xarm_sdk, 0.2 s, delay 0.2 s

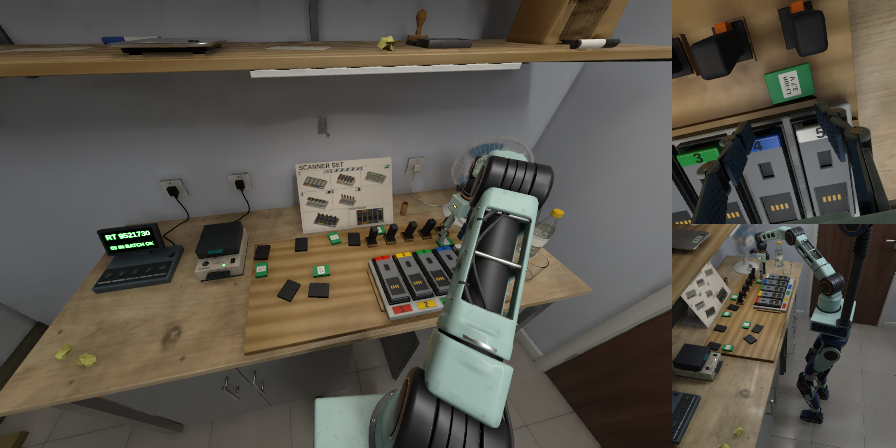R 580 -341 100, -1 1 -100, 17 -99 -1, 74. Base. Camera 3 131 703, 74 -4 -67, -5 -100 0
arm.set_servo_cartesian([580.5, -341.1, 100.0, -179.5, 0.5, 9.7])
arm.set_gripper_position(456)
base.move(0.0, 0.0, 0.0)

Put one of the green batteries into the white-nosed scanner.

arm.set_servo_cartesian([615.5, -351.2, 69.5, -180.1, -0.1, 10.1])
base.move(0.1, 0.0, 0.0)
